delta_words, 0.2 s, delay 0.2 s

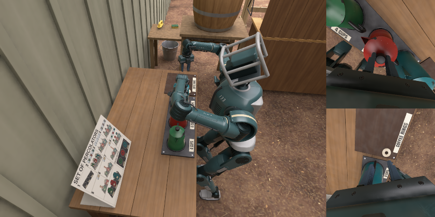R 173 880 1277, 0 100 0, 94 0 33, 38. L 112 911 916, 0 100 0, -37 0 93, 27. Base. Camera 1103, 0 72 69, 100 0 0

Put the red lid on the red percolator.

R right 0 L down 2 open 11 B500500500
